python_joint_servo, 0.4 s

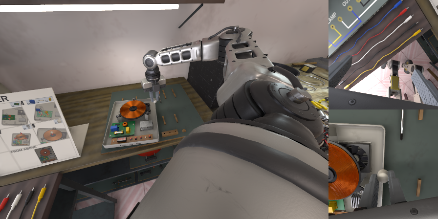R joints 105 72 -119 99 93 -75 -126, 417 -399 907, 0 0 -100, -48 -88 0, 18. L joints -29 129 35 107 122 -80 35, 403 295 1081, 0 0 -100, 0 -100 0, 110. Torso joints 414. Base. Head -52 45. Camera 90 -64 1290, 44 -56 -71, -79 -62 0
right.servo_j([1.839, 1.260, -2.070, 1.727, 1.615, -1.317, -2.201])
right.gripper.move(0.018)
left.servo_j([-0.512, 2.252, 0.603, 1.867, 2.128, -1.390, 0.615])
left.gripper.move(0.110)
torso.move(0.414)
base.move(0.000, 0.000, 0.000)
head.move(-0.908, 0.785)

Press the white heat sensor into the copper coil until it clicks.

right.servo_j([1.745, 0.941, -1.997, 1.566, 1.680, -1.290, -2.045])
right.gripper.move(0.011)
